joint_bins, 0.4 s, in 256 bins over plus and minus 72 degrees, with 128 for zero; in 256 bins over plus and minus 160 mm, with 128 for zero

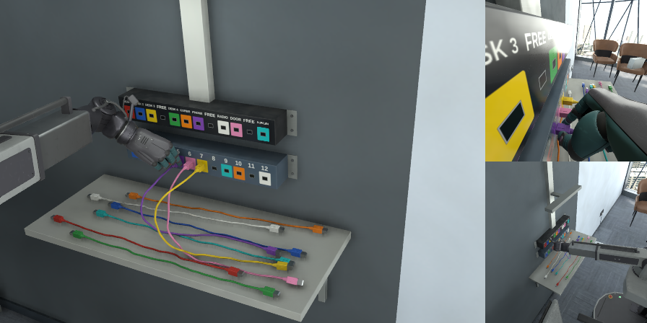R joints -13 83 182 -49 -74 135, 795 24 151, 57 -9 -82, -16 -99 0, 0, tips 13 41 120, 15 64 122, 7 32 69, -8 28 64, -17 31 56. Torso joints 688. Base. Camera -253 -810 820, 76 45 -46, 49 -87 -5

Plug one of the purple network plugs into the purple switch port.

128 128 131 128 128 130 0 127 129 129 128 128 128 128 128 128 128 128 128 128 128 128 128 128 128 128
